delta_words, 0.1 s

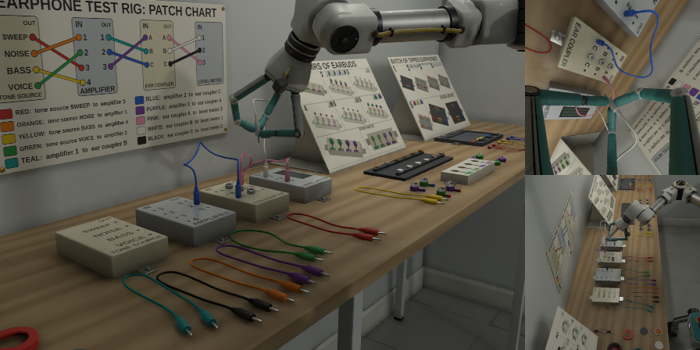R -23 190 1025, -42 83 36, -63 -56 54, 9, tips 0 -14 165, 9 5 165, -8 4 165. Base. Camera 318, 0 25 97, 100 0 0

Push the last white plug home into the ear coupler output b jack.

R left 12 down 42 away 4 tipaway 1 tipleft 2 close 8t500502500i486496492m513498493 B500500500
